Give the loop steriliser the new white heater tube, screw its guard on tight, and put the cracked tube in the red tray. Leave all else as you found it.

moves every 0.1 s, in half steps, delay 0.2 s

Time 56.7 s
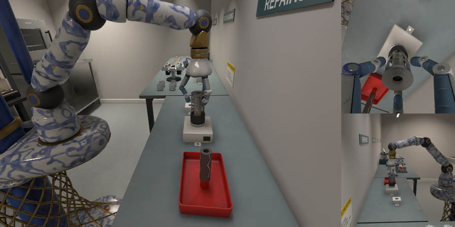C526 R525559400500600500599500514056t500464646i531518646m469518646e445485386

R502500499501382502500
R499500498500382500500
R498498501500382500500e504510473
R500500500501382502500
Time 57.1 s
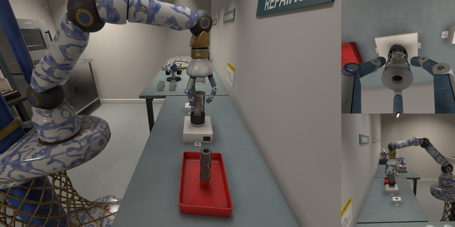C526 R525559399500600500552500585056t500464646i531518646m469518646e446487382

R502500499501382502500
R500500500500382500500
R498500501500382500500
R499500498500382500500
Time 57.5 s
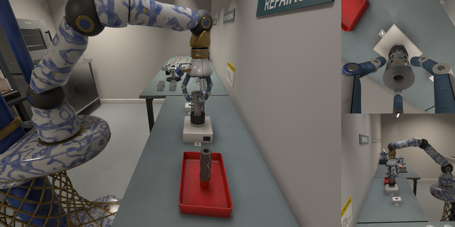C526 R525559399500600500467500594056t500464646i531518646m469518646e447490376

R500500500500382500500
R500500500500382500500
R500500500501384502500e508520477
R500500500501390502500
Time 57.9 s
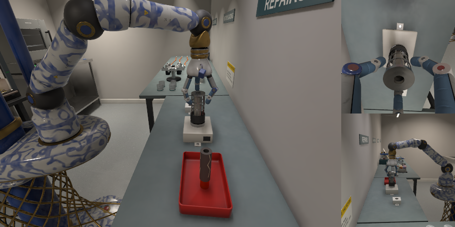C526 R525559399500600500406500534056t500464646i531518646m469518646e448492372

R500500500500432500500
R500500500500476500500
R500500500500496500500
R500500500
